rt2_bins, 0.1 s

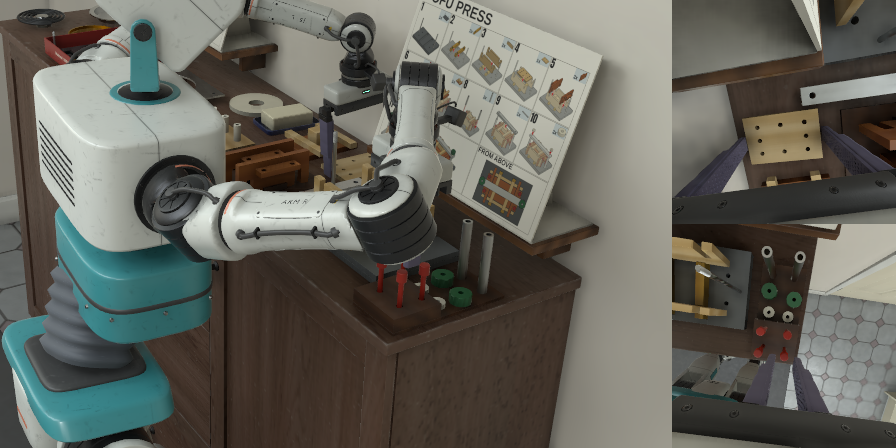R 361 -268 122, 0 0 -100, 9 -100 0, 30. L 577 232 21, 8 1 -100, -99 -9 -8, 128. Base. Camera -438 -1458 913, 44 77 -46, 88 -48 5

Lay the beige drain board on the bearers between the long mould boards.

0 128 128 128 128 128 128 195 129 128 128 128 128 128 0 128 128 128
